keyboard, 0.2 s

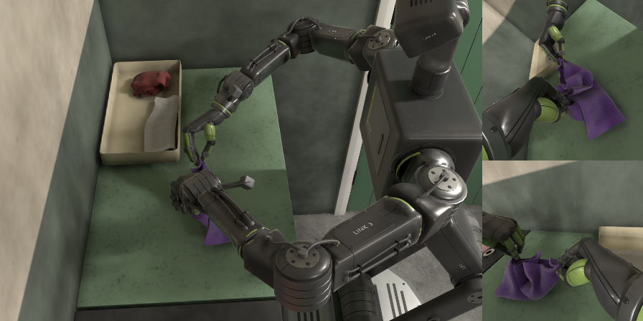R -108 1004 920, 0 69 -73, -99 -8 -8, 0, tips 16 39 123, 22 52 125, 2 47 126, -12 47 122, -28 49 109. L -107 1004 767, -8 100 -1, 29 1 -96, 0, tips 15 -42 124, 22 -54 127, 5 -43 122, -12 -47 122, -28 -49 109. Base. Camera 1959, 0 74 68, 100 0 0

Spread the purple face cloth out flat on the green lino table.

R> d11 r23 s5 q2 j1 L> d8 r31 s4 k1 e1 j1
